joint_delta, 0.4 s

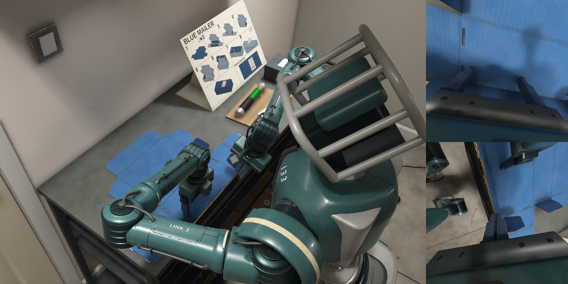R joints 93 37 -102 140 66 -86 14, 323 -106 69, 31 0 -95, 95 2 31, 2. L joints 89 23 -103 109 83 -77 88, 381 42 15, 1 0 -100, 2 -100 0, 95. Torso joints 287. Base. Camera -71 588 979, 42 -57 -70, -80 -59 1

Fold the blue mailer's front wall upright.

R495512537385672528358498 L523507548422629431388470 B500500500
